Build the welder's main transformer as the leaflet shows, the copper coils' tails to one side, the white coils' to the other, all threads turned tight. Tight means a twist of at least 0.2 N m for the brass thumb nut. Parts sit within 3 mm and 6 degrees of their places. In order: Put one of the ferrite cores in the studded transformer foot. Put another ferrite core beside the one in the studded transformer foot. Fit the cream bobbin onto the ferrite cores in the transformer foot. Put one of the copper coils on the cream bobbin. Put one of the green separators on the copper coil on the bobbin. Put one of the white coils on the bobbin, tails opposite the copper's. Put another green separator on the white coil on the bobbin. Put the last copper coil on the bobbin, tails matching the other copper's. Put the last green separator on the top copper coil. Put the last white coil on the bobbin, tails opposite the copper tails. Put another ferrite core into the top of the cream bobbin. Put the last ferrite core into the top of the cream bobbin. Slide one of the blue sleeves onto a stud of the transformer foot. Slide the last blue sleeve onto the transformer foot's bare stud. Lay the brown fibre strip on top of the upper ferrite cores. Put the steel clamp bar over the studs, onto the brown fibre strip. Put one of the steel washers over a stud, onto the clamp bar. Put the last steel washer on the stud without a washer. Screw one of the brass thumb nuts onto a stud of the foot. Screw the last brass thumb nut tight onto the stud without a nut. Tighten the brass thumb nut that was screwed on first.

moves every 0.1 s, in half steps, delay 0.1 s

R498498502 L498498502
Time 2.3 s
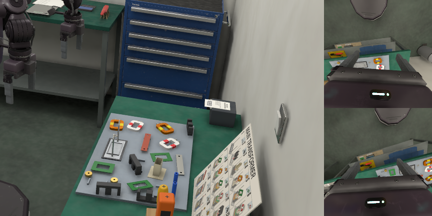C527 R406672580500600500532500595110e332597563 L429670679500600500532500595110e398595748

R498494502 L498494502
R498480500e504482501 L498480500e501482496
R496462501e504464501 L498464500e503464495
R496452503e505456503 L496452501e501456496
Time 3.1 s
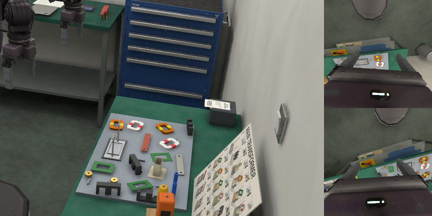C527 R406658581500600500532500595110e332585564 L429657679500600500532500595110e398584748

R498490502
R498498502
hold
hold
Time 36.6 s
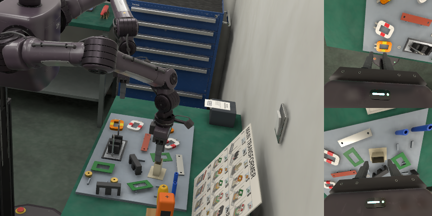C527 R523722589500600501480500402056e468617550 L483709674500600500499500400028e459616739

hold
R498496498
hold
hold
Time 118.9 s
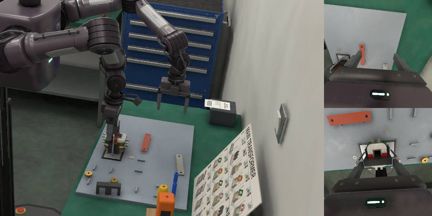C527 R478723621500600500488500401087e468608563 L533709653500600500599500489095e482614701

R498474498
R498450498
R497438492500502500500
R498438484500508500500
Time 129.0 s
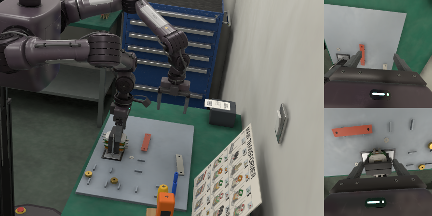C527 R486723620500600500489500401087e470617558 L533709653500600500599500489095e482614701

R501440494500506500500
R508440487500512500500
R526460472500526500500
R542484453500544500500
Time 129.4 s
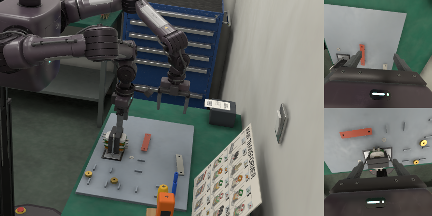C527 R488711619500600500484500401087e468610554 L533709653500600500599500489095e482614701

R557500437500560500500
R568508425500572500500e493514467
R573512421500576500500
R573512421500578500500
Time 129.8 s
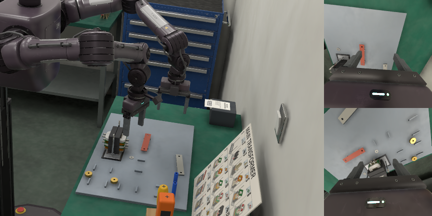C527 R500710606499600500444500417087e466612546 L533709653500600500599500489095e482614701

R573512421498578500500
R573510421498578498500
R573510421500576498500
R573510421500576498500
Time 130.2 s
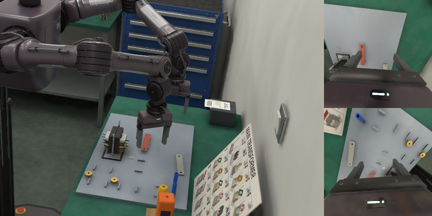C527 R517713588499600500407499464087e465618542 L533709653500600500599500489095e482614701

R570510425498574498500
R565512432498568498500
R549512448500554498500
R532510467500536500500
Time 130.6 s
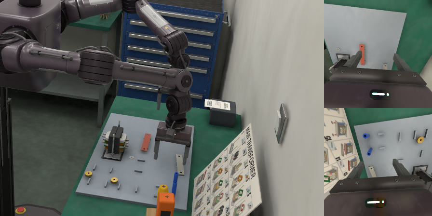C527 R533716571500600500402500520087e467624544 L533709653500600500599500489095e482614701

R514506484500516500500
hold
hold
hold
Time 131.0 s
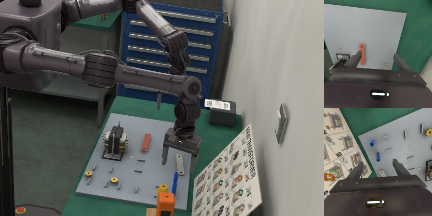C527 R538718567499600500407499536087e469627547 L533709653500600500599500489095e482614701

hold
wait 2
R494498501
hold
hold
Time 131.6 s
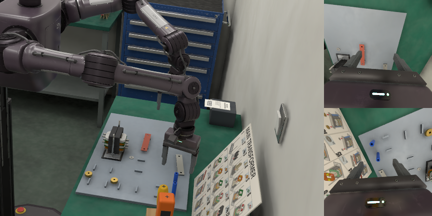C527 R538717567500600500407500536087e469627547 L533709653500600500599500489095e482614701

hold
R496504501500520500460
R496508501500538500460
R496514501500536500460
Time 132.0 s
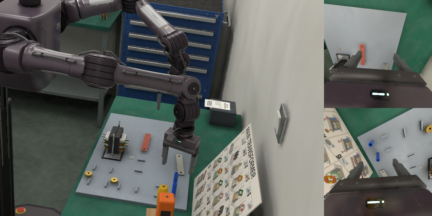C527 R538718567500600500411500546087e469628547 L533709653500600500599500489095e482614701

R496516501500526498500
R496520501500512498460e506512515
R496524501500504500464e507512519 Le503502492
R496526501
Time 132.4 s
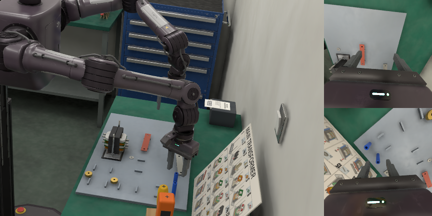C527 R538722567500600500420500559047e469631547 L533709653500600500599500489095e482613701

R494524501
R498510500
hold
hold
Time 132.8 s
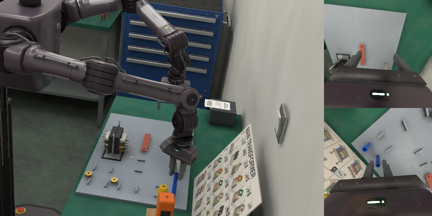C527 R538727567500600500420500560026e469633548 L533709653500600500599500489095e482614701

hold
hold
hold
R496498501500500500482
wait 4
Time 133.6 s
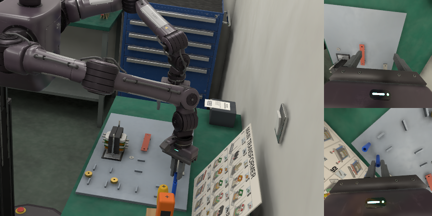C527 R538727567500600500420500559013e469633548 L533709653500600500599500489095e482614701

hold
R496484501500500500495
R494458501
R487440506500498500500
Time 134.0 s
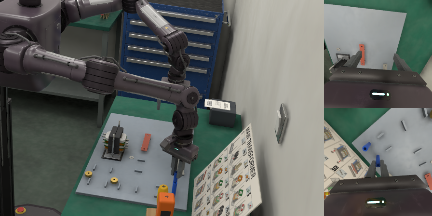C527 R538723567500600500420500559013e469631547 L533709653500600500599500489095e482614701

R472438516500494500500e492454487
R450448532500488500500e487448480
R428460547500482500500e480452471
R412468559500478502500e480462475
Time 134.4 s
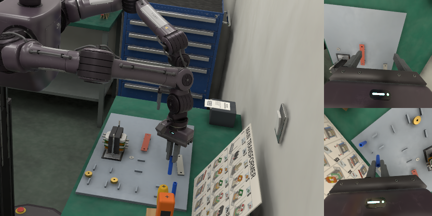C527 R531712572501600500416501554013e466622542 L533709653500600500599500489095e482614701

R406468564500476502500e484464484
R407468566500476500500e485460492
R405470567500476502500e488466498
R405470567500476502500e493470505
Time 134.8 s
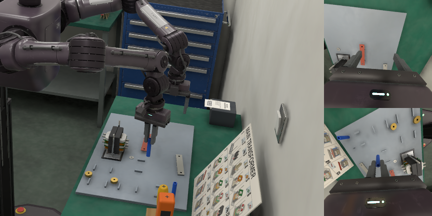C527 R508705588500600500407501536013e460611536 L533709653500600500599500489095e482614701

R407468566500476502500e492460513
R408470564500476502500e495462519
R410474562500476502500
R425484553500480500500
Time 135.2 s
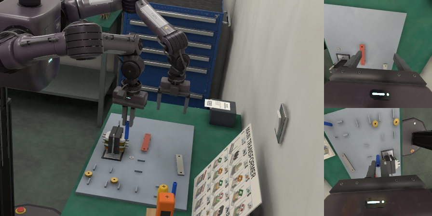C527 R490699601500600499402500520013e459604538 L533709653500600500599500489095e482614701

R449500536500486500500
R473506520
R489504508
hold
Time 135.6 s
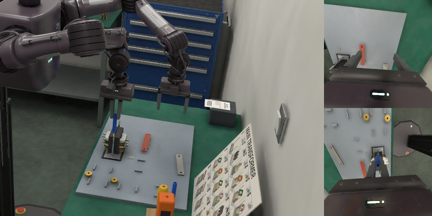C527 R481699608500600499401500512013e460603542 L533709653500600500599500489095e482614701

hold
hold
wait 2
R500498498
hold
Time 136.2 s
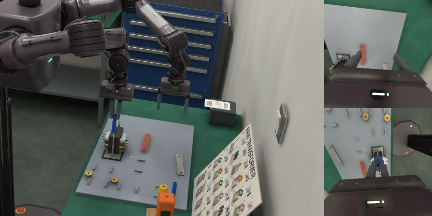C527 R480699608500600499401500512013e460603542 L533709653500600500599500489095e482614701

hold
hold
R498506500500498500500
R498512500
R498514500
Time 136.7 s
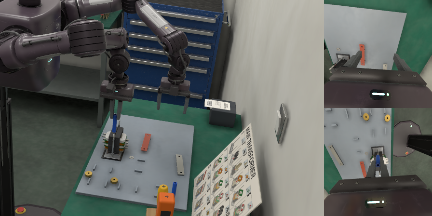C527 R481699607500600499401500511013e460604542 L533709653500600500599500489095e482614701

R498512500
R498510500
R498508500
hold
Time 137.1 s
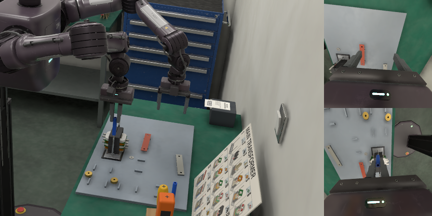C527 R481702608500600499401500511013e461606542 L533709653500600500599500489095e482614701

hold
hold
R496518501
R496538501
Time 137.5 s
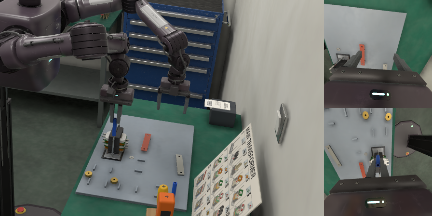C527 R481704608500600499401500511013e462607543 L533709653500600500599500489095e482614701

R498544498e511520508
R500544500
R498546500
R496546501
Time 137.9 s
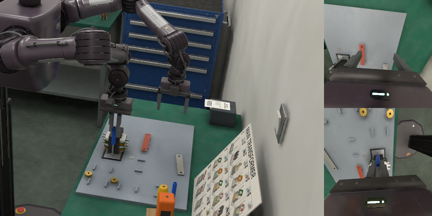C527 R481714608500600499401500511013e464610544 L533709653500600500599500489095e482614701

R498544498
R498542498
R498534498
R498522500
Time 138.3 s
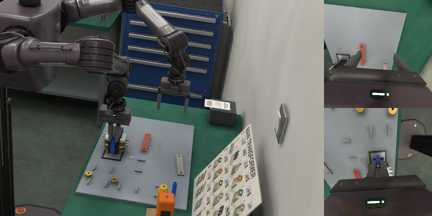C527 R481724608500600499401500511013e466616545 L533709653500600500599500489095e482614701

R496512501
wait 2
R498498498500500500510
R498498498500500500508
hold
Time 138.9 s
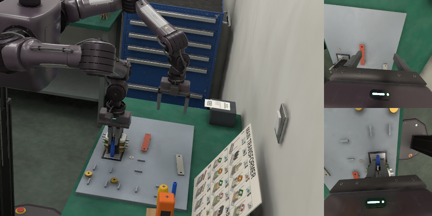C527 R481726608500600499401500511013e467619546 L533709653500600500599500489095e482614701

hold
hold
hold
R498496500
R498474500
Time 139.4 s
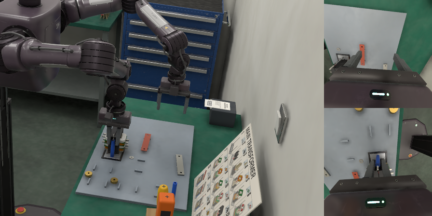C527 R481726608500600499401500511021e467618546 L533709653500600500599500489095e482614701

R498450500e491470493
R498428500e484454490
R499416496500502500500e480454487
R510430488500506500500e479464483
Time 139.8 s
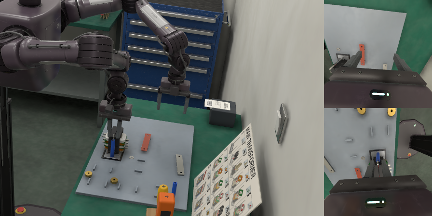C527 R481716608500600499401500511021e465612544 L533709653500600500599500489095e482614701

R521458477500512502500
R540484458500524502500
R558502441500532500500
R567512432500536500500
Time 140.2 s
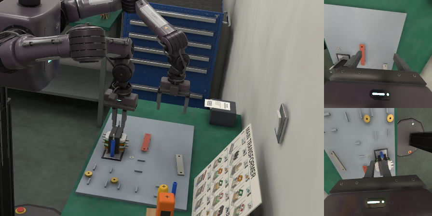C527 R488706601499600500403499525021e460608537 L533709653500600500599500489095e482614701

R572516427500540498500
R574516424500542498500e498516486
R574514424500542500500e501514494
R576514424500542500500
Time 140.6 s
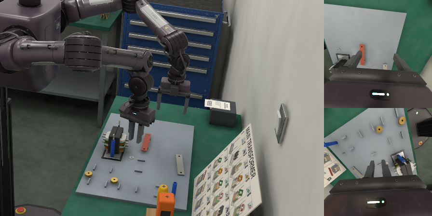C527 R502709586499600500413500549021e459611533 L533709653500600500599500489095e482614701

R576516424498542498500
R574516426498542498500
R572516427500540498500
R570514429500540498500
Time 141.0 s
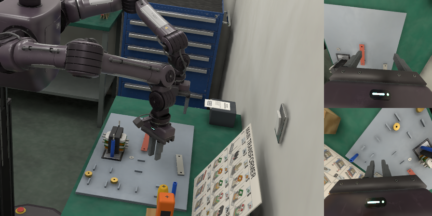C527 R520713569499600500434500575021e460616534 L533709653500600500599500489095e482614701

R567514434500538498500
R549514450500528498500
R530514467500518498500
R514506486
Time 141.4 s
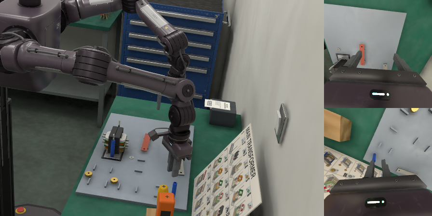C527 R534716555499600500456500590021e465622539 L533709653500600500599500489095e482614701

hold
R496498501
hold
hold
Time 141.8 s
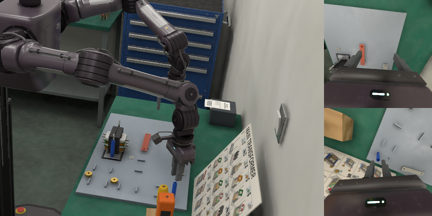C527 R537717553500600500459500591021e466624540 L533709653500600500599500489095e482614701

hold
R496498503
hold
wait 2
R496514501500502500505
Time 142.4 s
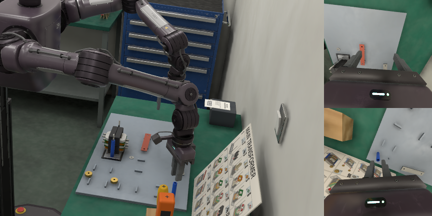C527 R537717553500600500459500591021e466624540 L533709653500600500599500489095e482614701

R496528503e511514521
R496530503e509516517
R496524501
R496522499
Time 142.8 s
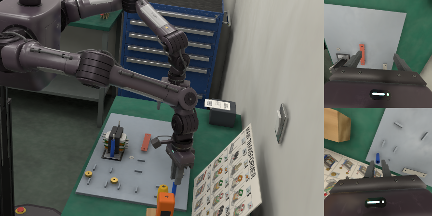C527 R537722553500600500460500592022e466625542 L533709653500600500599500489095e482614701

R498518500
R496512501
hold
hold
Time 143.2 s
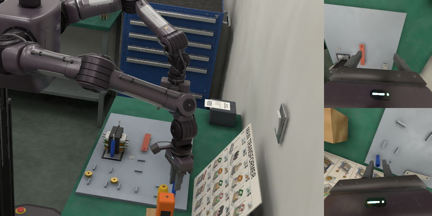C527 R537727553500600500460500592026e467628542 L533709653500600500599500489095e482615701

hold
hold
hold
hold
hold
R496498501500500500483
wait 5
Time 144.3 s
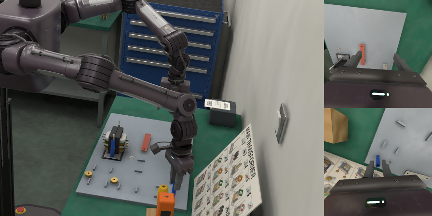C527 R537727553500600500460500592016e467628542 L533709653500600500599500489095e482615701

hold
hold
R496484501500500500495
R496458501
R491440507500496500500
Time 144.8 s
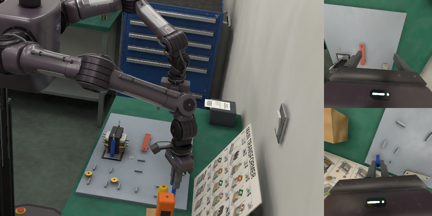C527 R537724553500600500460500592013e466626541 L533709653500600500599500489095e482615701

R481438521500492500500
R468448543500486500500
R453464566498476500500
R442476583498468502500e496472503
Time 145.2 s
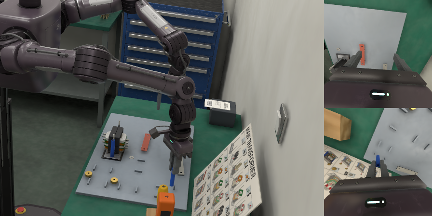C527 R533713558501600500454500589013e464620538 L533709653500600500599500489095e482615701

R437480592500466502500e499474506
R438478598502464500500e502480512
R433478597500464500500e505486518
R435478596500464500500e508484525
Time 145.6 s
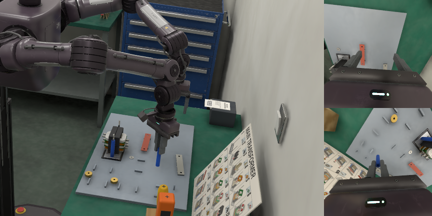C527 R520708578500600500433500574013e462613538 L533709653500600500599500489095e482614701

R435478596500464502500e511482533
R435478596500464502500e512484539
R435480596500466500500e513484545
R433480597500466500500
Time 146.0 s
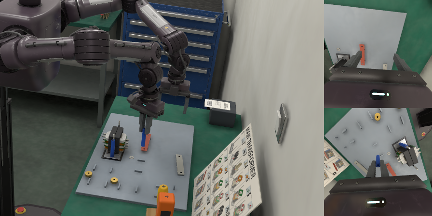C527 R504703602500600499413500550013e464608547 L533709653500600500599500489095e482614701

R433478597502464502500
R435480594502464502500
R438480590500466500500
R449488576500472500500
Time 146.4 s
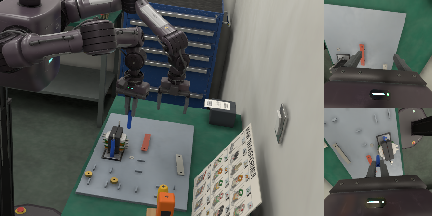C527 R492699621500600500404500528013e466606556 L533709653500600500599500489095e482614701

R463498554500480500500e504496544
R478504530502488500500e502498526
hold
hold
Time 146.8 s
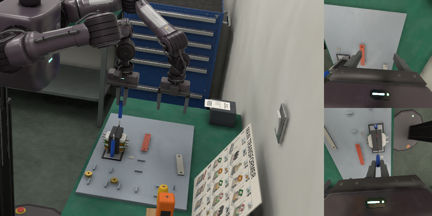C527 R484698634500600499401500511013e468605566 L533709653500600500599500489095e482614701

hold
hold
R496498501
R496500501
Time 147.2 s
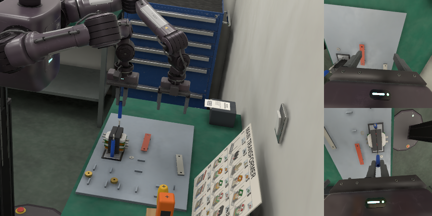C527 R484699634500600500401500511013e468605566 L533709653500600500599500489095e482614701

R498506498
R499512496
R500512498
R498510498
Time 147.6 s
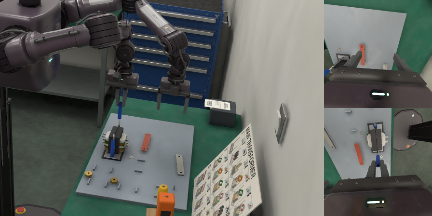C527 R484700634500600500401500511013e468606566 L533709653500600500599500489095e482614701

R498510498
R496508499
R496504499
R498500498
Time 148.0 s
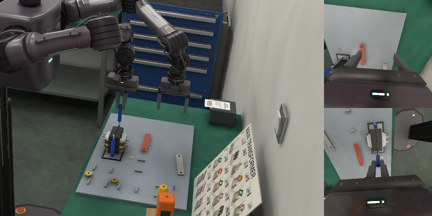C527 R484702634500600500401500511013e469607566 L533709653500600500599500489095e482614701

hold
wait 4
R499500496
hold
hold
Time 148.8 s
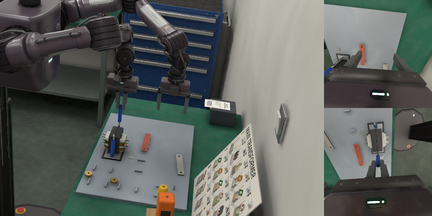C527 R484703634500600500401500511013e469607566 L533709653500600500599500489095e482614701

hold
R498516498
R498536498
R498546498
R496546499
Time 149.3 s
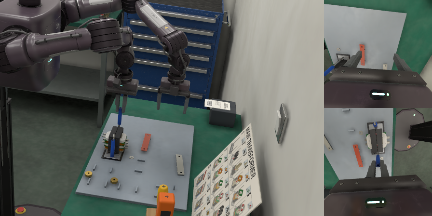C527 R484707634500600500401500511013e469609567 L533709653500600500599500489095e482614701

R496544499
R498544498
R498544498e506522513
R498544498
